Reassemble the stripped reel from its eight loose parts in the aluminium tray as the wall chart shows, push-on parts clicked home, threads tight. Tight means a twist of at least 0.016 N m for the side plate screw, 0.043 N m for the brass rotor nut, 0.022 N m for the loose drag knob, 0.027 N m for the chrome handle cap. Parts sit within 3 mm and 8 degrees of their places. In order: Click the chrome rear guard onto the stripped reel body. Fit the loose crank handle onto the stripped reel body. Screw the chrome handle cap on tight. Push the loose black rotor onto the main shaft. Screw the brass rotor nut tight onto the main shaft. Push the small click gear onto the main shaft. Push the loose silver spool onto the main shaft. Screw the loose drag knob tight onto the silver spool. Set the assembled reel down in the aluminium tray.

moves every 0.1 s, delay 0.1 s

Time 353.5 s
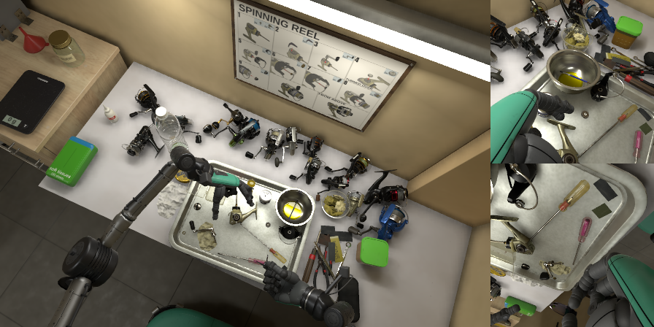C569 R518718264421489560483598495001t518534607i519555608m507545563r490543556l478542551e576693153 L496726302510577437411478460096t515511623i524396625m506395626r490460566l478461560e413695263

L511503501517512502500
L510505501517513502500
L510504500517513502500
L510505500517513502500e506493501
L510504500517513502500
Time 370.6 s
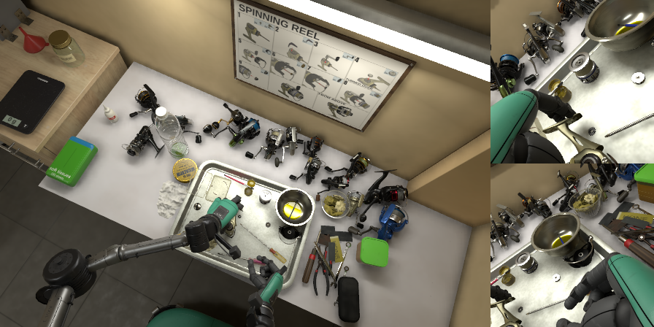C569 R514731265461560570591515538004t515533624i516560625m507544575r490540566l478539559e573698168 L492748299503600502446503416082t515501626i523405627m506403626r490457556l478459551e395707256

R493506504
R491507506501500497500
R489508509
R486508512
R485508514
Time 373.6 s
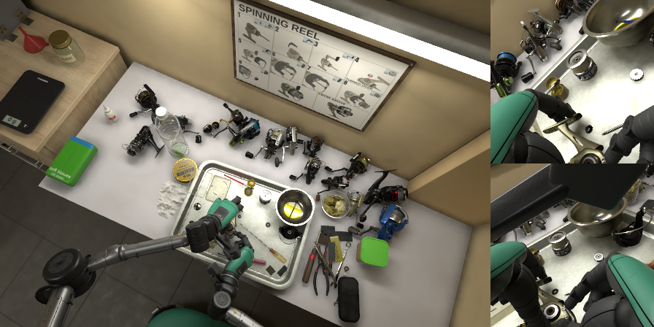C569 R497746285468560573593506537004t515533624i516560625m507544575r490540566l478539559e555713190 L492750298503600502446503416082t515502626i523405627m506403626r490457556l478459551e395707256

R500502500 L500503500
hold
hold
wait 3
R500500500500500499500
R500501501 Lt503463500i499522501
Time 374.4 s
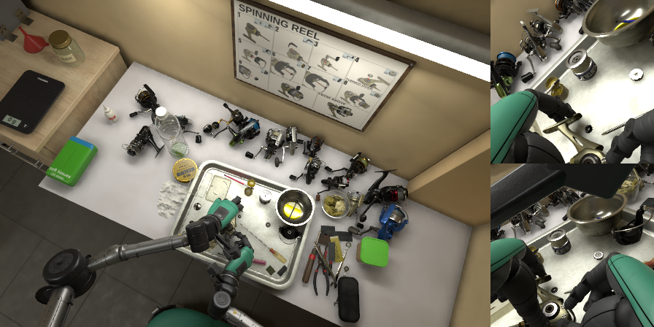C569 R497747285468560573593506537004t515533624i516560625m507544575r490540566l478539559e554713190 L492750298503600502446503416082t515502626i523405627m506403626r490457556l478459551e395707256

R499502501500500499500
R500503501500501499500
R500503500500501498500
R500502501
R500501501
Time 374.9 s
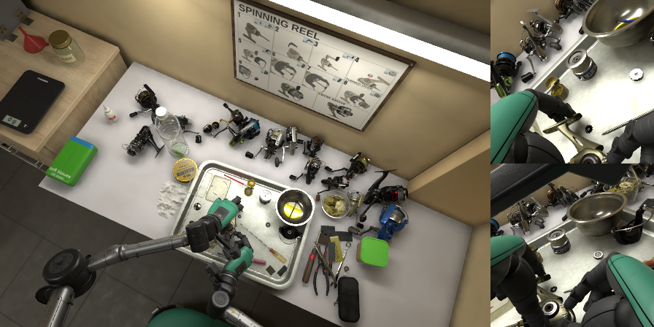C569 R496748285470561573593503536004t515533624i516560625m507544575r490540566l478539559e553714191 L492750298503600502446503416082t515502626i523405627m506403626r490457556l478459551e395707256

hold
hold
R500501500500501500500
R499501500500502500500
R499501500500503500500
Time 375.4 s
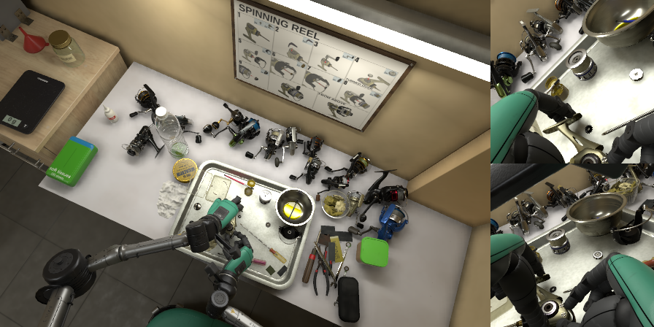C569 R497748286471561574594503535004t515533624i516560625m507544575r490540566l478539559e553714191 L492750298503600502446503416082t515502626i523405627m506403626r490457556l478459551e395707256

R499501500500503500500e496500505
R499502501500503500500
R500502501499503500500t499500500
hold
Ri499501500
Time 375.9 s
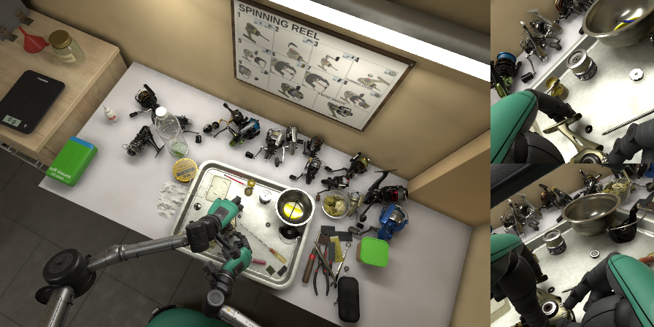C569 R496749286474562575595503530004t516533624i516560625m507544575r490540566l478539559e551715192 L492750298503600502446503416082t515502626i523405627m506403626r490457556l478459551e395707256

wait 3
R499503501
hold
R499504501
Rt498500500
hold
hold
R500504501
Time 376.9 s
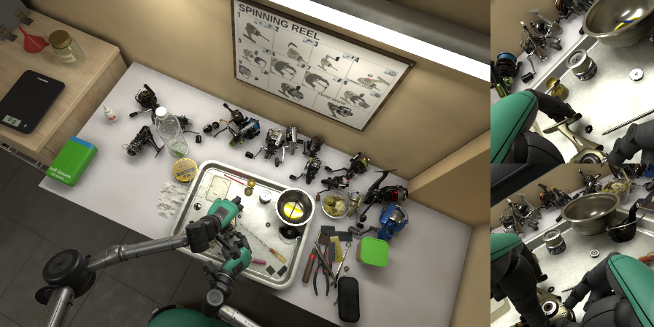C569 R496749286475561575595503530004t516533624i515561625m507544575r490540566l478539559e551715193 L492750298503600502446503416082t515502626i523405627m506403626r490457556l478459551e395707256

R500505501i500499501
R500506500
R499507500i500499500
R499507501t497500500
Lt501463500
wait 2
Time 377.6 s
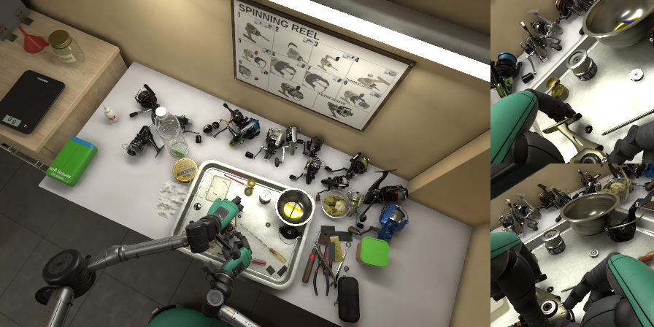C569 R496749286475561575595503530004t516533625i516560626m507544575r490540566l478539559e551715192 L492750298503600502446504416082t515502626i523405627m506403626r490457556l478459551e395707256

R499504501
R499502501499500500500
R499502501499502500500t496501499
R498503500499504500500
R498503500499506501500
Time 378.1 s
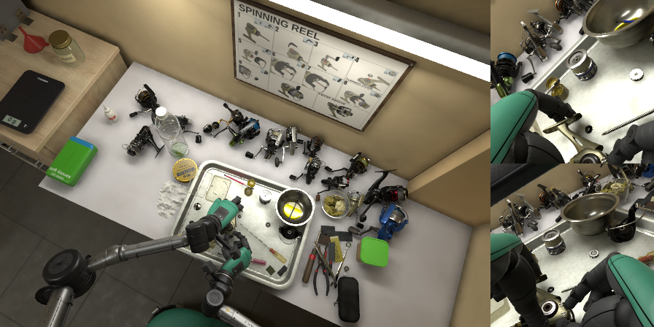C569 R496749286476561575596503528004t515533624i516560626m507544575r490540566l478539559e550716193 L492750298503600502446503416082t515502626i523405627m506403626r490457556l478459551e395707256

R499503500499506501500
R499503500499506501500i499499499
R499503500499505500500t498500500
R499503500499504500500
Rt499500500i500499499
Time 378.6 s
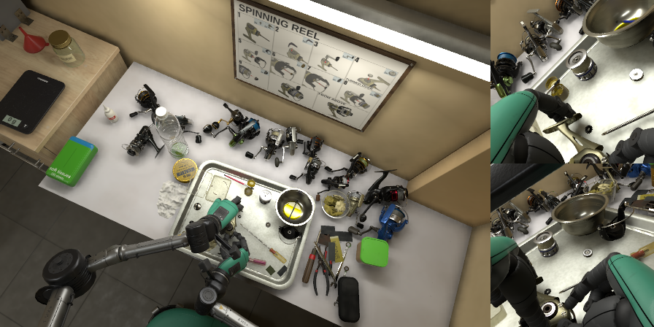C569 R496749286483562577598504519003t514534624i515561625m507544575r490540566l478539559e546717194 L492750298503600502446503416082t515502626i523405627m506403626r490457556l478459551e395707256

Rt501506498i501493498m500500498r500500499l501501499
Rm500500497r500500497l501501498
hold
R500504501m500500497r500500497l500500498
R499505501t500505499
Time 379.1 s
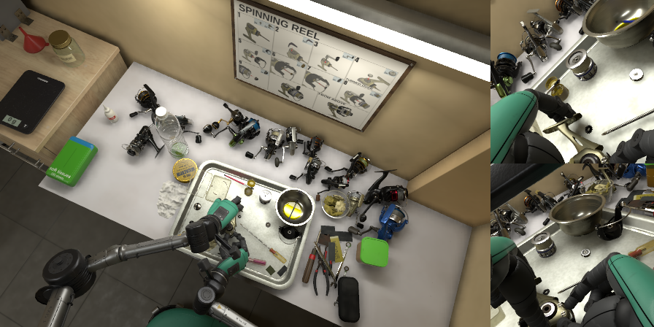C569 R496749285484562577598504518003t515534624i516560625m507544572r490540564l479540557e546718194 L492750298503600502446503416082t515502626i523405627m506403626r490457556l478459551e395707256

R499506501 Lt503463500i498523501
R499507502
R499508502
R499508502
R498509502m500500499r500501499
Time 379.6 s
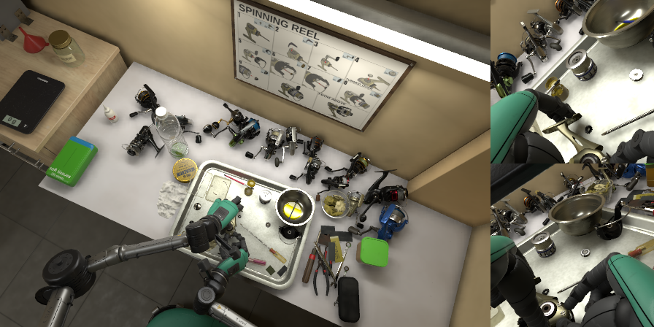C569 R496750285484561577598504518003t516534624i516559625m507544570r490540562l479539556e545718194 L492750298503600502446504416082t515501626i522405627m505403626r490457556l478459551e395707256

hold
Rl500501499
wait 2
R499504502
R499500502
R500497501
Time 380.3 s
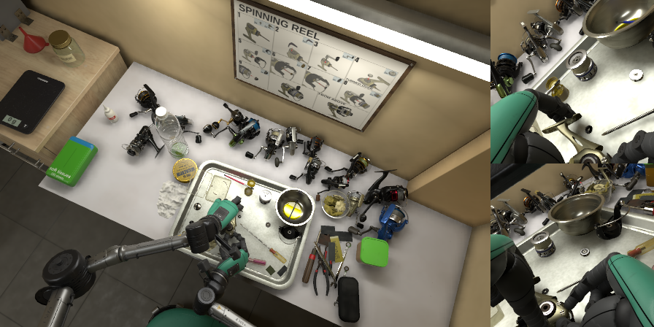C569 R496750285484561577598504518003t516534624i516560625m507544570r490541562l479540556e545718194 L492750298503600503446504416082t515502626i522405627m505403626r490457556l478459551e394707256

R502494499
R505493496 L500502499
R507493493m500500499r500500499
R509495491t500495502i499506502m499500502r500500502l500499502
R509496491
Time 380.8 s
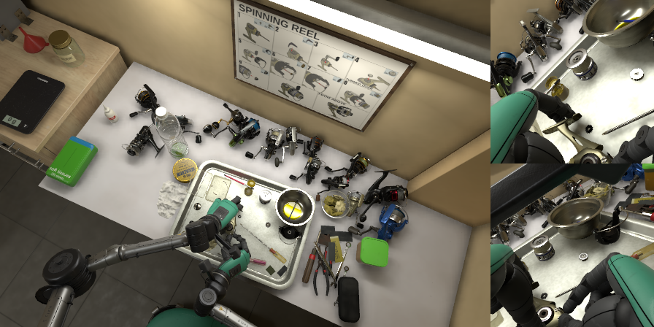C569 R498747283483562577598504518000t515539623i517554623m507544569r490541561l479540556e548717192 L492750299503600502446503416082t515502626i522405627m505403626r490457556l478459551e395707256

R506498494l500500502
R502499497m500500502r500500502l500500502
Rm500500502
Rr500500502
Rm500500502r500499501
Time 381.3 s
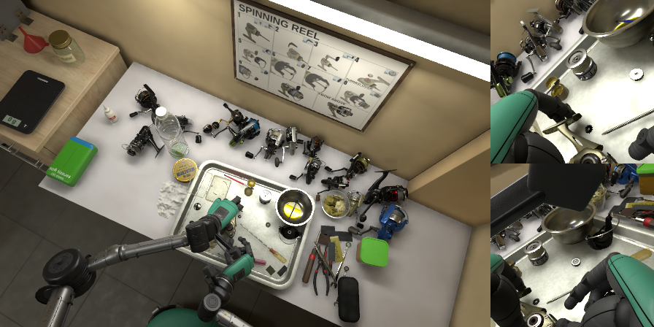C569 R500746281483562577598504518004t515533625i516560625m506544574r490541565l478539559e550717191 L492750298503600502446503416082t515502626i522405627m505403626r490457556l478459551e395707256

Rr500499501l501500501
L500499500
hold
Lt501464500i500523501
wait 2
R508489493 L500497500
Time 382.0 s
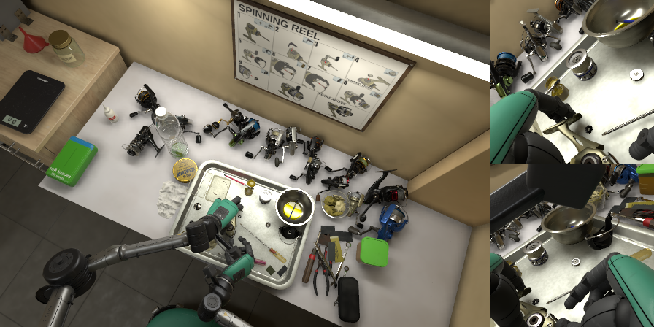C569 R500746281483562577598504518004t515533625i516560625m506544574r490540566l479539560e550717191 L492750299503600502446503416082t516502626i523405627m506404626r490457556l478459551e395707256

R516480487500500501500 L500494500
R517480487500501508500 L500491500
R511486491499501516500 L500491499
R505491496499501520500e508503480 L500489500499500499500
R501493499499501521500e500512478 L499487501
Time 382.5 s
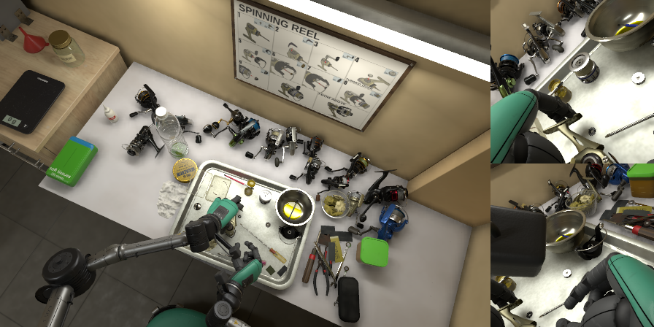C569 R505738277476560577597518517004t515533625i516560625m506544574r490540566l479539560e557715183 L492747298503600502446503416082t516502626i523405627m506404626r490457556l478459551e394706257

R500496500500501521500e495515478 L498485501498500499500t499464500m500519499
R499496500500501521500e494515479 L498486500498501499500
R500496500500501521500e491516479 L499485501498501498500
R499496499499501521500e487518479 L499486500
R499496499499502521500e487516480 L499485501498500498500
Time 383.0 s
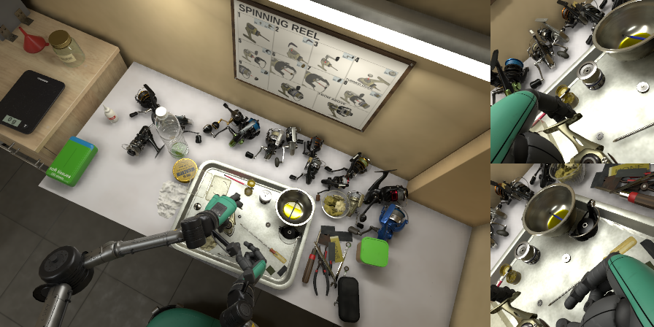C569 R505736277457548577584552515004t515533625i516560625m506544574r490540566l479539560e553723172 L492740299505600499445502416082t514502626i524405627m506403626r490457556l478459551e393704258

R500496499499502521500e485514481 L499485500
R500497499499501521500e489510483 L498486501498500499500
R499497499500501521500 L498486500498501499500
R499497500500501521500 L499486501498501498500
R499497500499501521500 L499486501t502464500m499520498
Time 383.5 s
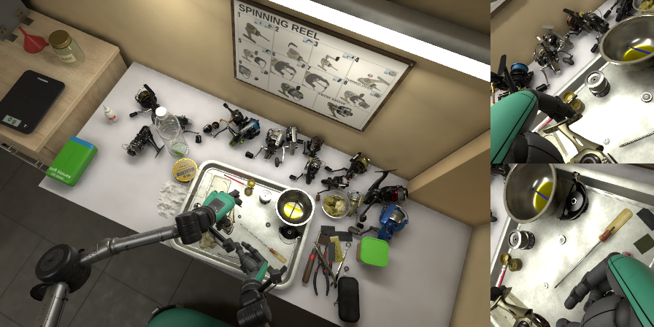C569 R504734276445530578560579512004t515533625i516560625m506544574r490540566l479539560e548728164 L491733299508600496445501417082t514502626i524405627m506403626r490457556l478459551e393701259

R499497499499501521500 L499486501498500498500
R498497499499501521500 L499486500
R498497499499501521500e499502490 L499490500
R498497499500501520500
R499498499499501520500
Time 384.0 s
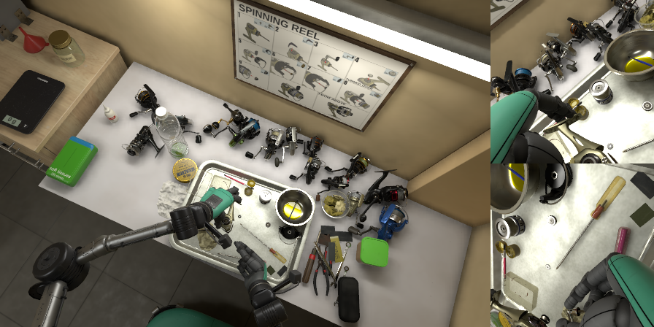C569 R502732276439510579528595510004t515533625i516560625m506544574r490540566l479539560e547729159 L491728299510599494445501417082t515502626i524405627m506403626r490457556l478459551e392700260

R498497500499501521500
R498497499499501521500 Lt503464500
R498498499500501519500
R499499499500501513500
hold
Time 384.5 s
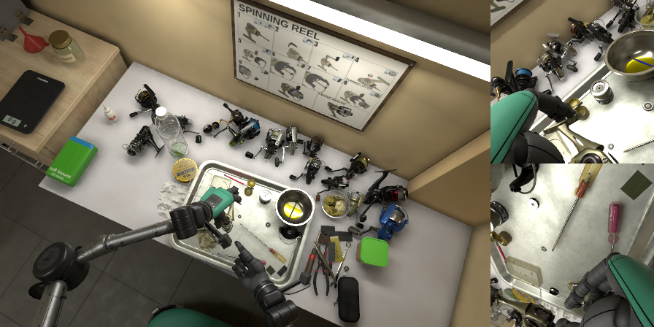C569 R502730276441489580494599509004t515533625i516560625m506544574r490540566l479539560e544731155 L491728299510599494445501417082t516502626i524405627m506404626r490457556l478459551e392700260

hold
R510492496 L500501499500508500500
R521485493500499499500 L500503498501517501500
R523484493500494494500 L500504497502521501500
R518488495501488489500 L501503497502521501500
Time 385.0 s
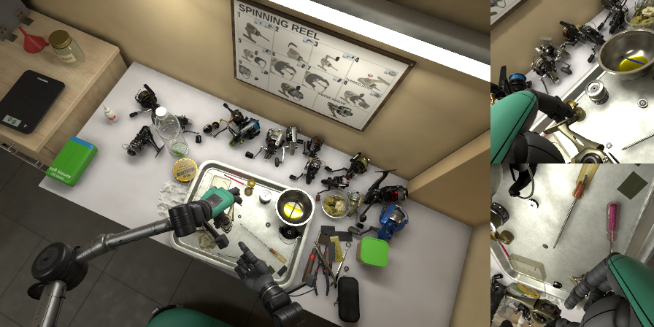C569 R507726274441489580493599509004t515533625i516560625m506544574r490540566l479539560e548729154 L491729299508599494433501426082t516502626i524405627m506404626r490457556l478459551e391700260

R513492498501485487500 L500504498501521501500
R510494500501485487500 L500503498501521501500
R508495501501485487500 L500504497501521501500
R508495501501485486500 L501503497502521501500
R508495501501485486500 L501503497502521500500t500464500e502496502
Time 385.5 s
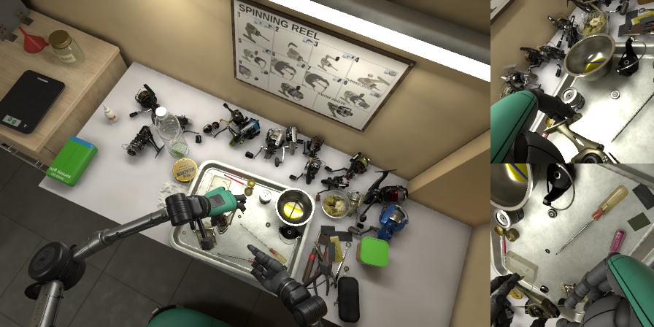C569 R512723273422503563512599511004t515533625i516560625m506544574r490540566l479539560e557721161 L491731298504600494411500455082t516502626i524405627m506404626r490457556l478459551e391699260

R507495501501485486500 L501503497501521500500
R506495501501485487500 L500504497501520501500
R507495501501485487500 L500504496501521501500
R507494501500485487500 L500504496502521501500
R507494501501485486500 L501503497502521501500
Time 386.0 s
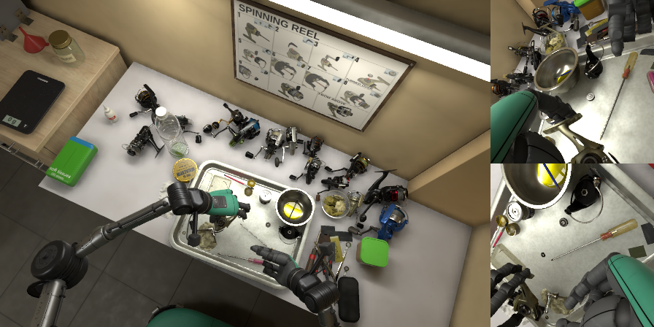C569 R515721273411521540530594518004t515533625i516560625m506544574r490540566l479539560e562715170 L491733296501600495401500490082t516502626i524405627m506404626r490457556l478459551e394698261

R506494501501485486500 L500504497502521501500
R506494501501485486500 L501503497501521501500
R506494502501485487500 L500504497501520501500
R505495502501485487500 L501503496502521501500
R505495501501486486500 L500504496502521502500
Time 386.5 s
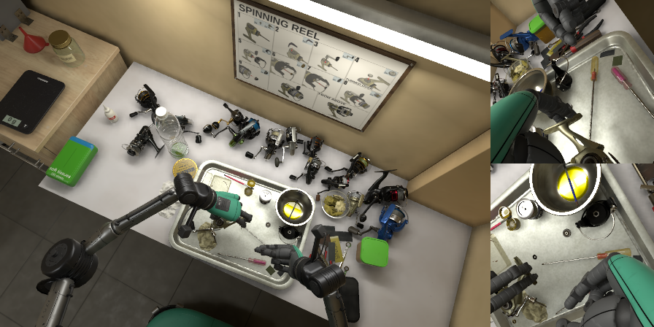C569 R518719273411541517545584529004t515533625i516560625m506544574r490540566l479539560e564708180 L491735295498600498403499525082t516502626i524405627m506404626r490457556l478459551e400697262

R505494501501486486500 L500503496502521502500
R505494501501485486500 L500504496502521501500
R505494501501485487500 L501504496501521501500
R505494500501485487500 L501504497501520501500
R505494500501485487500 L501503497502520501500
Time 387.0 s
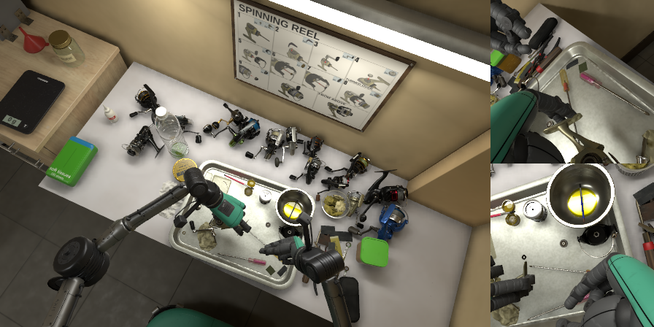C569 R521717272421561496553572544004t515533625i516560625m506544574r490540566l479539560e564702188 L491738293496600502419496559082t516502626i524405627m506404626r490457556l478459551e409695263

R504494501501485486500 L500503496502521501500t499464500
R504494501501485486500 L500504496502521502500
R504494501501486486500 L500503496502521502500
R504495500501486487500 L500504497502521501500
R503495500501485487500e503482509 L500503497502521501500
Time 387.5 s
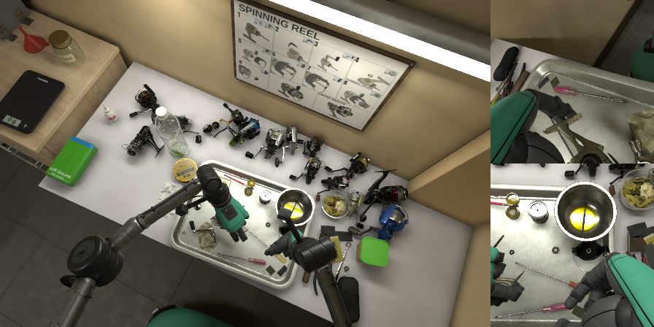C569 R524715272441577479556559559004t515533625i516560625m506544574r490540566l479539560e564696194 L491740292496600507446492584082t515502626i524405627m506404626r490457556l478459551e418692263

R504495499500485486500e505478507 L500504496502521502500
R504494500501485486500e504480507 L500503496502521502500
R504495500501485487500 L500503496501521501500
R503496500501485487500 L500504497501520501500
R503496499501486488500e501487505 L500504497502520501500
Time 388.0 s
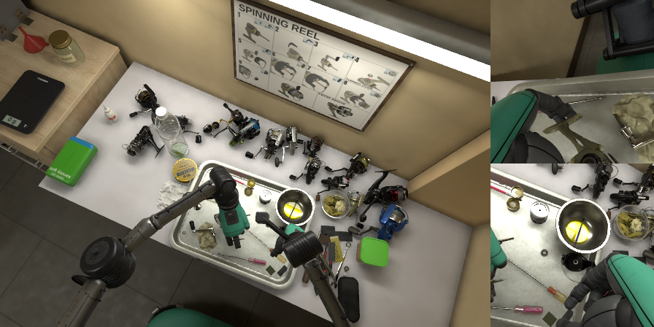C569 R527713272467588467550546573004t515533625i516560625m506544574r490540566l479539560e565688198 L491742291498599510479490597082t515502626i524405627m506404626r490457556l478459551e427690261

R502496499501491492500 L500503497502521501500
R501498499 L500503496502520501500
L500502497501513501500
R500500500500500500500
Lt502464500i498523501m500519498
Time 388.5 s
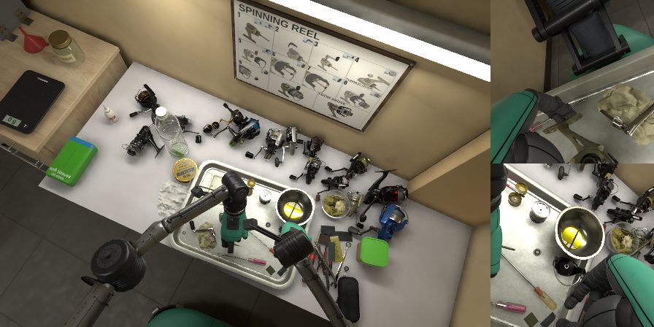C569 R528712271479591465546541579004t515533625i516560625m506544574r490540566l479539560e565685198 L492744290500599513509487599082t515502626i524405627m506404626r490457556l478459551e432688260

hold
hold
hold
L500504501501500502500
L499509502501500504500
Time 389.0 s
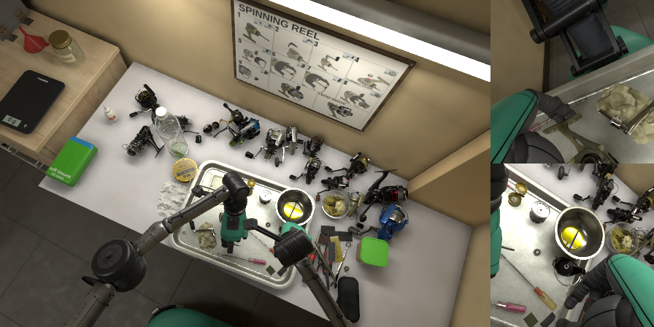C569 R528712271479591465546541579004t515533625i516560625m506544574r490540566l479539560e565685198 L492744290499599513509487599082t515502626i523405627m506404626r490457556l478459551e432688260

L498512502501500504500
L497512502500499504500
L498510501e509496496
L499506500e505496499
L500504500e502497500
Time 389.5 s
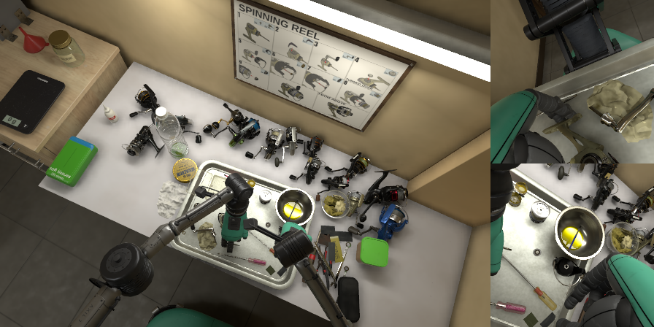C569 R528712271479591465546541579004t515533625i516560625m506544574r490540566l479539560e565685198 L490750291493599513509487599082t515502626i523405627m506404626r490457556l478459551e437687257

L500505500e502500500
L500503500e501499500
L500503500e500501500
Le499501500
hold
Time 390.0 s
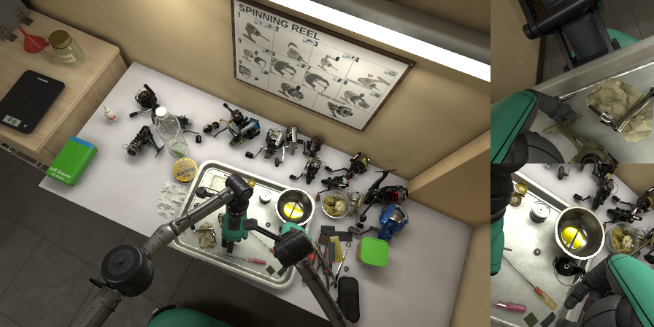C569 R528712271479591465546541579004t515533625i516560625m506544574r490540566l479539560e565685198 L490751291494599513509488599082t515502626i523406627m506404625r490457556l478459551e438686257

hold
Rt500499500i500502501
Rt499490502i500514503m500500511
Rt499474502i503529502m499511532
Rt500462499i506531500m498541547
Rt501465496i506530496m500554538
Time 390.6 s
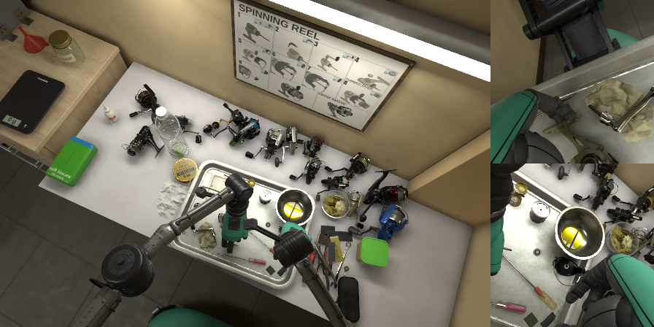C569 R528712271479591465546541579033t514517627i517581628m505548597r490540566l479539560e565685198 L490751290494599512509488599082t515502626i523406627m506404625r490457556l478459551e438686257

Ri506519496m501545517
Rm502527502
Rm501513499
Ri500501500
Rt500502501i500499501m500499500 Lt501465500i499521500m500517499
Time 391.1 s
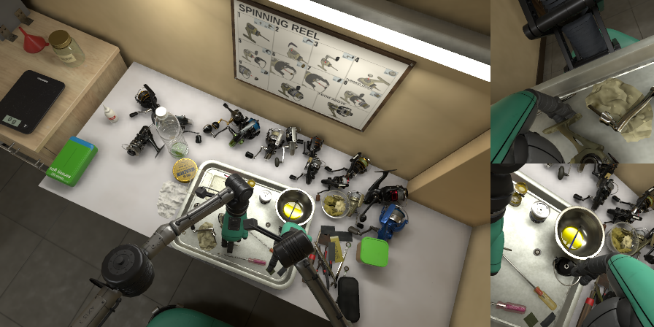C569 R528712271479591465546541579096t515488623i524606624m506605625r490540566l479539560e565685198 L490751290494599512509488599082t515502626i523406627m506404625r490457556l478459551e438686257

Rt500512501i500490501m500492500 Lt500483502i500510501m500508500
Rt500517501i500486501m500487500 Lt501500500i500499500m500500501
Ri500487500m500488500 L500502501t500501500m500499500
Rt500511500i500489500m500488500 Lt500501500i500498500m500498500
Rt500512500i500488500m500488500 Lt499500500i500498500m500497500
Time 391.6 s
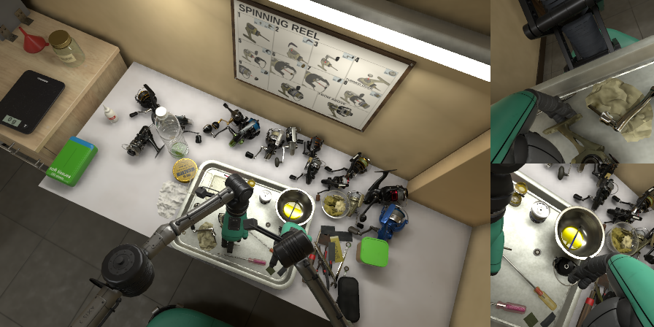C569 R528712271479591465546541579072t515504624i524591625m506592625r490540566l479539560e565685198 L490751291494599512509488599087t516506625i523404627m506404625r490457556l478459551e438686257

Rt500513500i500488500m500488500 Lt499500500i500497500m500496501
Rt500511500i500488500m500488500 Lt499501500m500495501
Rt500510500i500488500m500488500 Li499500500m500494501
Rt500501500i500499500m500495500 Li500501500
Rt500507499i499496499m500497499r500500499l500500499 Lt500499500m499494500
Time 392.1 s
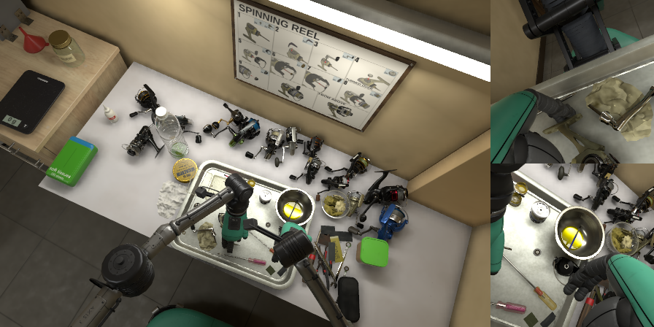C569 R528712271479591465546541579036t515521624i524572625m506573625r490540566l479539560e565685198 L491751291494599513509488599090t515507624i523402627m507402625r490457556l478459551e438686257

Rt499500500i500497500m500498500r499500500l500499500 Lm499493500
Rt500503500m500496500 Lt500498501
Rt500502501r500500501 Li500497499
Rt501509498i500496499m500497499r500500499l500500499 Li500496499m500494500
Rt502521494i499490497m500492497r500500497l501500498 Lt501497501
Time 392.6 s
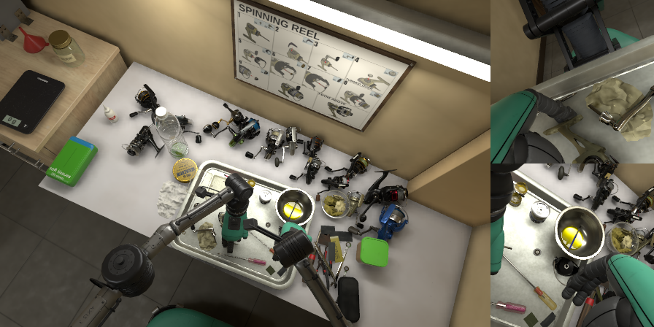C569 R528712271479591465546541579030t515524624i524569625m506569625r490540566l479539560e565685198 L491750291494599513509488599091t515508624i523404627m506400625r490457556l478459551e438686257

Rt500504499i500498500m500498500r500501500l500501500 Lt501497501i500496499
Rt499493502i500503501m500501501r500500501l500500501 Li500498500m500494500
Rm500504502
Rr500500501 Lt500498500i500501500
hold
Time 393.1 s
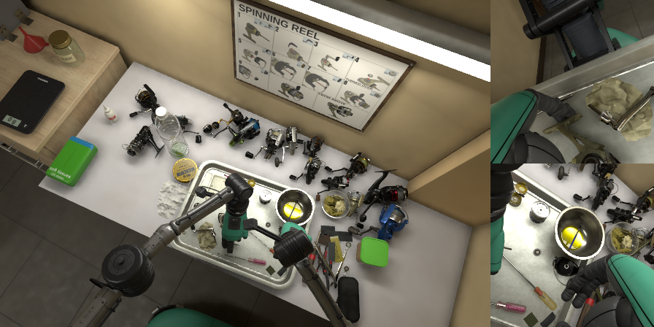C569 R528712271479591465546541579026t515527624i524567625m506568625r490540566l479539560e565685198 L491750291494599513509488599091t515506625i523401626m506398625r490457556l478459551e438686257

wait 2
Lm500496499
hold
Lt500500499
Lt500499500
Lt500498500
Lt500500501m500498501
Lt500501500
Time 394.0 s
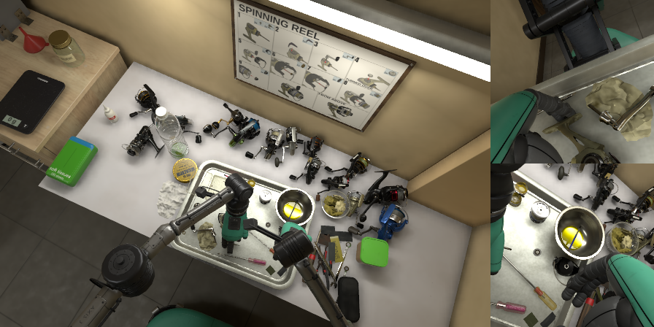C569 R528712271479591465546541579027t515525624i524568625m506568625r490540566l479539560e565685198 L491751291494599513509488599089t516504625i523402626m506397624r490457556l478459551e438686257

hold
Lt500501500
hold
Lm501498500
hold
